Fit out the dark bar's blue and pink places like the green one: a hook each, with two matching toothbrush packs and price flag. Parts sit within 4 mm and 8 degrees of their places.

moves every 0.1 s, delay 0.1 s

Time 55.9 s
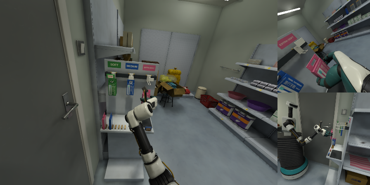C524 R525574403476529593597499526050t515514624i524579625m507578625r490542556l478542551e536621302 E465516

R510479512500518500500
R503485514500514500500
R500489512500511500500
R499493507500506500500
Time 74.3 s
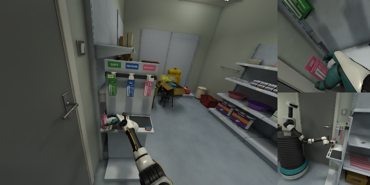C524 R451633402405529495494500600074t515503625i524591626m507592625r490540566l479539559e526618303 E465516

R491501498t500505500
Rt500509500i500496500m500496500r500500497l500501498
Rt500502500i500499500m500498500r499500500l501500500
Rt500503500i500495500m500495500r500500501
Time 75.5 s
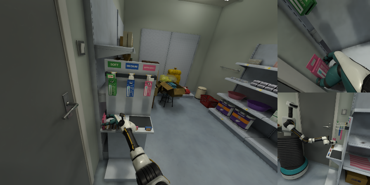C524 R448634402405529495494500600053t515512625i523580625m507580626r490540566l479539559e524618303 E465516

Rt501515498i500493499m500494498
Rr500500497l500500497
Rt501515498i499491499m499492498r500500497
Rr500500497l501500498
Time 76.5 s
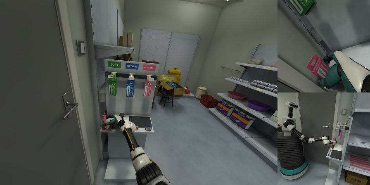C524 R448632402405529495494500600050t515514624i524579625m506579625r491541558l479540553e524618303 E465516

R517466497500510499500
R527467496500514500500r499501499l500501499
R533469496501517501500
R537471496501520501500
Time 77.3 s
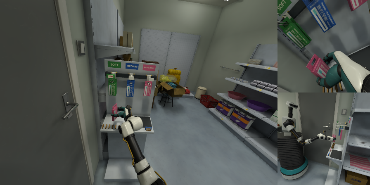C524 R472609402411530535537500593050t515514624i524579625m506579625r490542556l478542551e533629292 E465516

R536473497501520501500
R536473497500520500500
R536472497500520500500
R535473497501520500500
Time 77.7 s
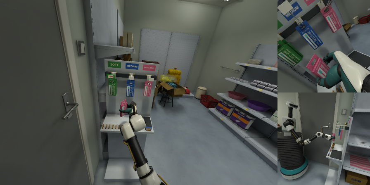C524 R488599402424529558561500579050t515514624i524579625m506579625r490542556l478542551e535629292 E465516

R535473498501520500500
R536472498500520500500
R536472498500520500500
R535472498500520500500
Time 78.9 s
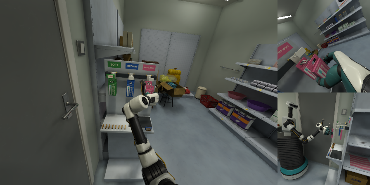C524 R527570407490528595599500511050t515514624i524579625m506579625r490542556l478542551e527613308 E465516

hold
R500497500500501500500
hold
hold
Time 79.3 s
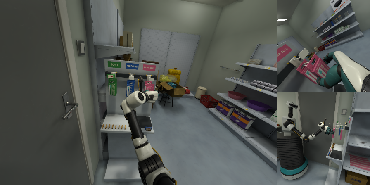C524 R527569409495529596600499506050t515514624i524579625m506579625r490542556l478542551e525611309 E465516

R500499504
R501500509500501500500
R501500511
R500500510
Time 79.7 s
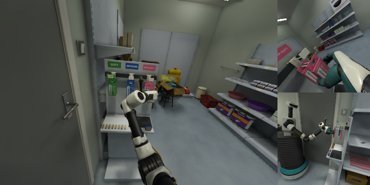C524 R527570413496529596600499505050t515514624i524579625m506579625r490542556l478542551e525610310 E465516

R499501509
R499501509
R499501511
R499500513
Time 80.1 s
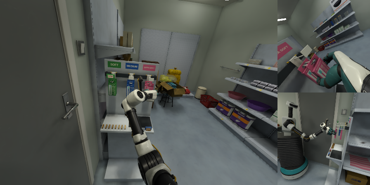C524 R527571417496529596600499505050t515514624i524579625m506579625r490542556l478542551e524608312 E465516

R498499516
R498498517
R499500511
R500501503
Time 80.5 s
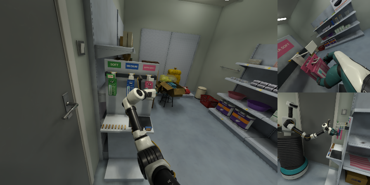C524 R526571424496529596600499505050t515514624i524579625m506579625r490542556l478542551e523603314 E465516

R500500499500500500500
hold
hold
Rt500507499i500496499m500496499
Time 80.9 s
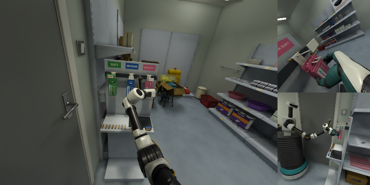C524 R526572424496529596600499505051t515513624i524579625m506579625r490542556l478542551e523603315 E465516

Rt499500500i500499500m500499500
Rt500498500i500502500m500502500
Rt500496500i500504500m500505500
Rt500493500i500508500m500509500r500499502l500499501
Ri500507500m500507500r500497503l500498504
Rt500497500m500504500r500498506l500499503
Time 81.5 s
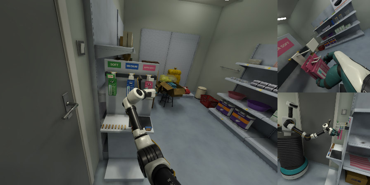C524 R526572424496529596600499505063t515508624i524585625m507586625r490542557l478541552e523603314 E465516

Ri500501500r500499504l501498503
R500499491t500496500i500504500m500504500r500500503l501499504
R500500480t500496500r500500502
R502504469499498499500t500512500i500488500m500488500r500500504l500500504
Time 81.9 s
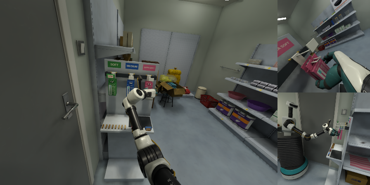C524 R526572422496529596600499505070t515504624i524589625m507590625r490540562l479539557e524606313 E465516

R504509461498495498500t500512500i500488500m500488500
R505514463496490496500t500511500i500488500m500488500
R505516475495486494500t500510500i500488500m500488500
R506517487494484493500t500509500i500489500m500489500
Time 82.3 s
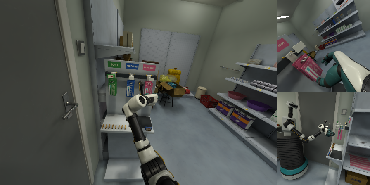C524 R527577409487533594599496515047t515515625i524577625m507577625r490540566l478539560e533618305 E465516

R505517493494483493500t500509500i500494500m500494500
R505516495494483493500t500501499i500498499m500498499
R504515495494483493500t500505499i499496499m500496499r500500499l501500498
R504515496494484493500t500501500i500499500m500498500r500501500l501500500
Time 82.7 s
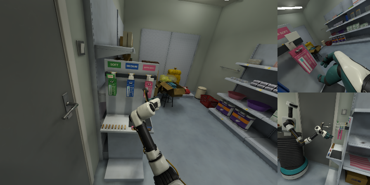C524 R529586406470543585592488538030t515523624i524568625m507569625r490540566l478539560e549622301 E465516

R504515497494484493500t500507499i499497500m500497499r500500499l500500499
R505516497494483493500t500501501i500501501m500501501r500500501l500500501
R505516496493483493500t500504500i500498500m500499500r499500500l500501500
R504516496493483493500t500498500i500501500m500501500r500500501
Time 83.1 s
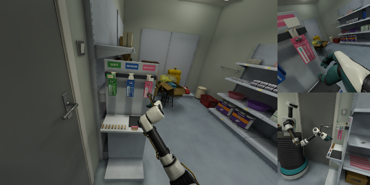C524 R530593405456553572579484560024t515528624i523566625m507566625r490540566l479539559e567620299 E465516

R503515497494483493500t500499500i500501500m500501500
R503515497494483493500
R504515497494483493500l500499500
R504515497494483493500
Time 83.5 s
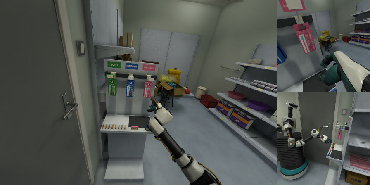C524 R531601403447564555560483578026t515527624i523567625m507567625r490540566l479540559e584611297 E465516

R504516498493483493500
R504516498493483493500
R503515498494483493500
R503515498494483493500
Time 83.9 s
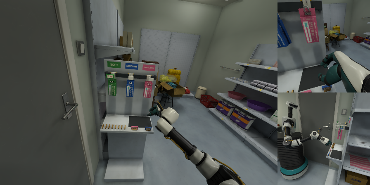C524 R532609402443574535538486592026t515527624i523567625m507567625r490540566l478539559e593601297 E465516

R503515497494484493500
R503516498494484493500
R503518498494484493500
R502522500494484494500
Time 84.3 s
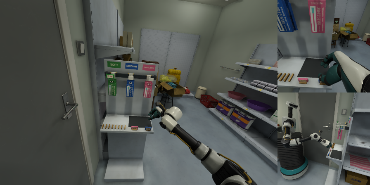C524 R534617401445582515514492599026t515527624i523567625m507567625r490540566l478539559e593599299 E465516

R501528503495485494500
R500530505496488495500
R499527506
R499518505
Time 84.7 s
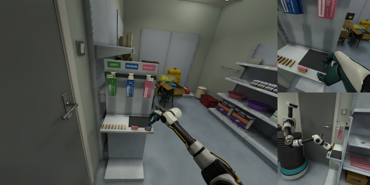C524 R534629402449586499495499600026t515527624i523567625m507567625r490540566l478539559e584605302 E465516

hold
hold
hold
hold
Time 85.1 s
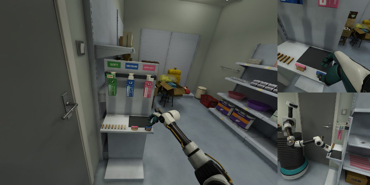C524 R534633403450586499495498600026t515527624i523567625m507567625r490540566l478539559e582606302 E465516

R501507499
R501515500500499499500
R501519499
R500516499t500501500i500499500m500499500
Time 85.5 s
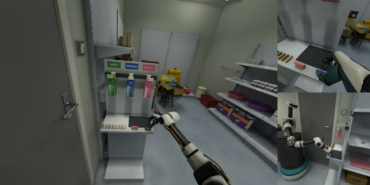C524 R535638403450587498494499600026t515527624i523567625m507567625r490540566l478539559e581608301 E465516

R500515498t500505499i500498499m500498499r500500499
R500512499t500503500i500497500m500497500r499500500
R500507499501500500500t500504500i500498500m500498500r500500499
Rt500506498i500497499m500497499r500501498l501501498
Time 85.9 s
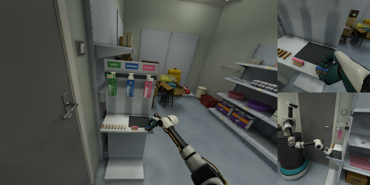C524 R535644404450587498494498600020t515530624i523565625m507565625r490540566l478539559e579610301 E465516

Rt500501500i500499500m500499500r501500500l501500500
Rt500504499i500498500m500498500r500500499l500500499
Rt500500501i500498501m500497501r500500501l500500501
Rt500501501i500496501m500496501l500500501
Rt500501501i500496500m500496500r500500501
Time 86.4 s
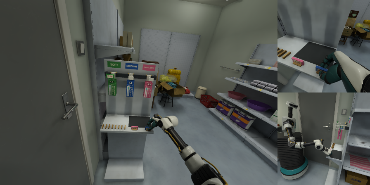C524 R535644403450587499494498600013t515534624i523562625m507562625r490540565l479539559e579610301 E465516

Rt500503501i500494500m500495500
Rt500504500i500494500m500494500
Rt500505500i500495500m500495500
Rt500503499i500498499m500499499
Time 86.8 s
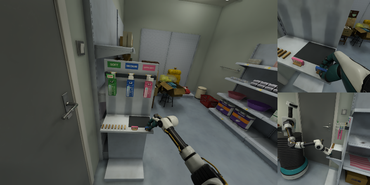C524 R535644404450587499494498600006t515535625i524556626m507557626r490540566l479539560e579610301 E465516

Rt500507497i499497498m499498498r500500499l500500499
Rt501512496i499496498m499496497r500500497l500500497
Rt501509497m499496498l501500497
Rr500500497
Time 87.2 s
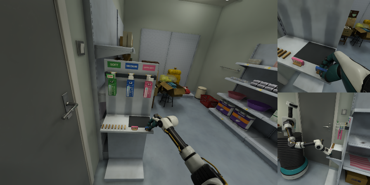C524 R535644404450587499494498600004t515537624i524556625m506557625r490540564l479539558e579610301 E465516

Rr500500497l501501497
hold
Rr500500497
Rr500500497l500500498
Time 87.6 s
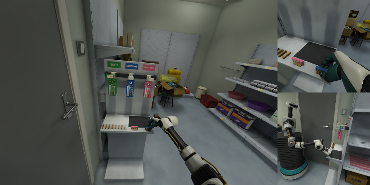C524 R535644404450587499494498600005t515537624i524556626m506557625r490540560l479540554e579610301 E465516

R500491498
R500480498
R497467495501501500500r499501499l500501499
R492458489503503500500
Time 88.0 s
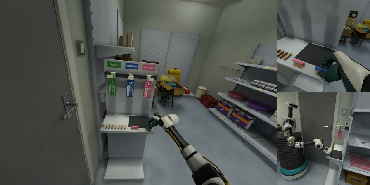C524 R534635402450587500495497600005t515537624i524556626m506557625r490540558l479540552e582608301 E465516

R487452483504505501500
R483450478505506501500i499495498r500501499l500501499
R480450475506506501500t501509497i499494498
R479450474507506501500t501510497m500495498r500501499
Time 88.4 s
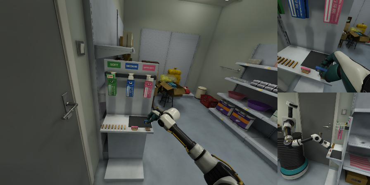C524 R528618396450586510503490599004t515537624i524556625m506557625r490541557l478541552e592601298 E465516

R480450477506506501500t501511497i499494498r500501499
R480450480505505501500
R479448484504504501500r500501499
R479449488t501511496
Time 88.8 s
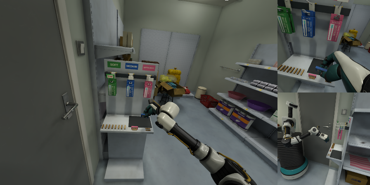C524 R520598388450584521511483598004t515537624i524556625m506557625r490542556l478542551e591599300 E465516

R478449494501501500500
R479451499500500500500
R479452503498499500500
R480453506497498500500t501509497m500496498
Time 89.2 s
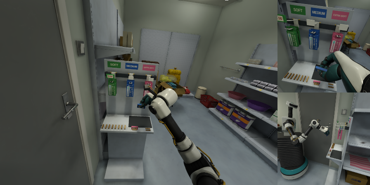C524 R512578387450584520511483598004t515537624i524556625m506557625r490543556l478542551e566604312 E465516

R480454509496496500500t501508497i499495498
R481454513496495500500t501507498
R482456516495495500500m500497499
R482457517495495500500t501508498
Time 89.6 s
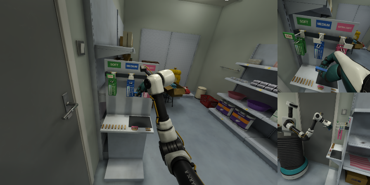C524 R504560393449585511505490599005t515536624i524555625m507556625r490543556l478542551e541591323 E465516

R482457517495495500500t501510497m499496498
R482457518495495500500t501511497m499495498
R483460518495495500500t501511496i498494498
R485465519496496500500
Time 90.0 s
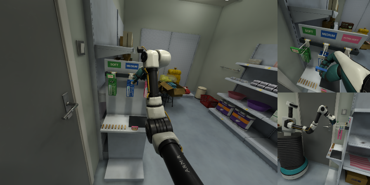C524 R497544400448586500497498600004t515537624i524556625m506557625r490543556l478542551e526567327 E465516

R488471520497497500500
R493479521
R497488517500500500500
R500495510
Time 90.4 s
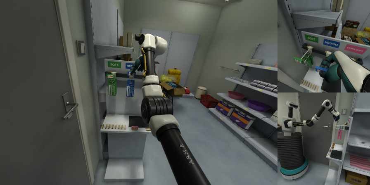C524 R494535408449586494493502600004t515537624i523556625m506556625r490543556l478542551e522546325 E465516

R500498503
Rt501507498i500495498m500496498
hold
hold
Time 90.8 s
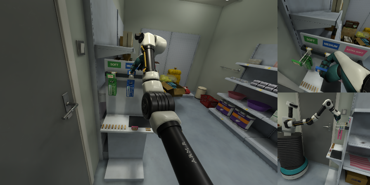C524 R494535409448586495493502600004t515537624i524555625m506556625r490543556l478542551e522545325 E465516

R500501499502502499500i499496499
R500504499503503498500
R499506500503503498500
R499506500
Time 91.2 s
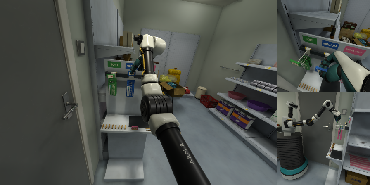C524 R494537410450587499497499600005t515536624i524556626m506556625r490543556l478542551e521549325 E465516

R500504500
R501503500
R500503500
R499505499
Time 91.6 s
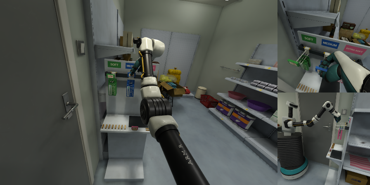C524 R494539411450587500497498600005t515536624i524556626m506556625r490543556l478542551e521551326 E465516

R499506498
R500506498
R500506498
R500506497
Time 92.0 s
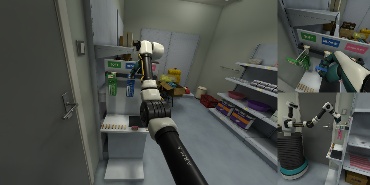C524 R493542411450587500497498600005t515536624i524556626m506556625r490543556l478542551e521554326 E465516

R500505497
hold
hold
Rt501507498m500497499
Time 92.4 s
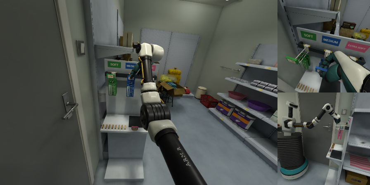C524 R494544411450587500497498600005t515536624i524556626m506556625r490543556l478542551e522557326 E465516

Rt500503499i500498499m500499499
Rt500499500i500501500m500501500
Rt500497500i500503500m500503500
Rt500495500i500505500m500505500
Rt500493500i500508500m500507500r500500503l500499501
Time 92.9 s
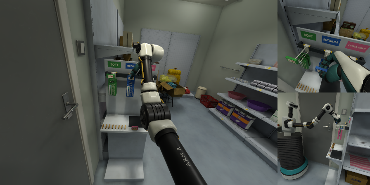C524 R494544411450587500497499600010t515534624i524558625m506559625r490543556l478542551e522557326 E465516

Rt500496500i500506500m500505500r500499504l500498505
Rr500498507l500499504
R500497498t500497500i500503500m500503500l500499503
R500488497r500501503l500500502
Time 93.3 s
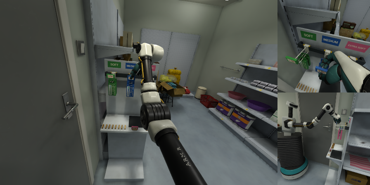C524 R494544411450587500497499600021t515529624i524565625m506565625r490541563l478540555e522556326 E465516

R500477495i500503500m500503500r500500502
R500476482r500500502l501500502
R501485468501500500500i500501500r500499502
R502498462502500501500l500500502
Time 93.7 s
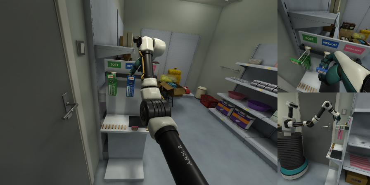C524 R494537405450587501497498600026t515527624i524568625m507567625r490541565l479540558e521555326 E465516

R506513468504500504500l500500502
R509527475505500507500r500500501
R511536481506499509500
R512543484508499509500l501499500
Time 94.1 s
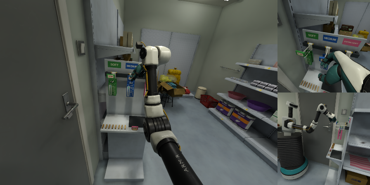C524 R497546394443582507498490599026t515527624i524568625m507568625r490540566l478540559e531579326 E465516

R512548487508499509500
R511552490506498507500
R509554494504498505500
R508557498501499502500
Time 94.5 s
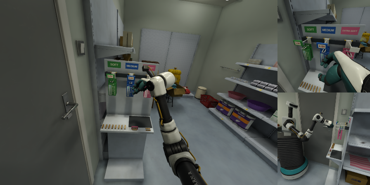C524 R501567391436575514498481598026t515527624i524568625m507568625r490540566l479539559e557600317 E465516

R507557501498499499500
R507554504497499497500
R506556507495499495500
R506556508494500493500
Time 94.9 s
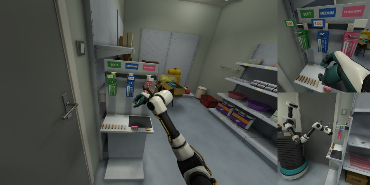C524 R504591393438578510497485599026t515527624i524568625m507568625r490540566l479539559e567608309 E465516

R506556508493500493500
R506554508494500493500
R505553509494500493500
R504552510495500493500
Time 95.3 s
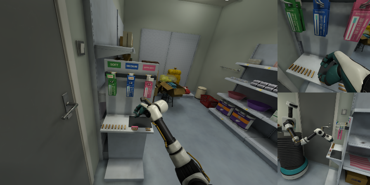C524 R507617398447585501495496600026t515527624i524568625m507568625r490540566l479539559e563614306 E465516

R502548511497500495500
R501538510
R500526508499500499500
R500512504
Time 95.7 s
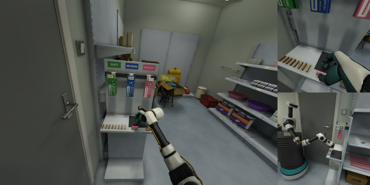C524 R508632402450587499495498600026t515527624i524568625m507568625r490540566l479539559e558617304 E465516

hold
hold
hold
hold
R500506498501500500500
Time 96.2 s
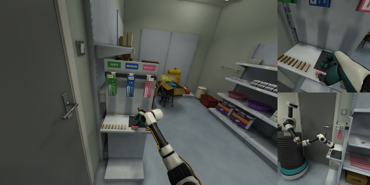C524 R508633402450587499495498600026t515527624i524568625m507568625r490540566l479539559e557617305 E465516

R499515498
R499519498
R500516499t500503500i500496500m500496500
R500514499t500504499i500498499m500498499r500500499
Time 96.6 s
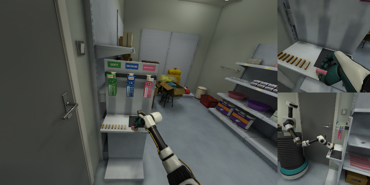C524 R507640402450587499495498600025t515527624i524567625m507567625r490540566l479539559e557619303 E465516

R500513498t500503500i500497500m500497500r500499500
R500507498t500503500m500499500r500500499
R500502499t500500501m500499501r499500500
Rt500503500i500498500m500499500
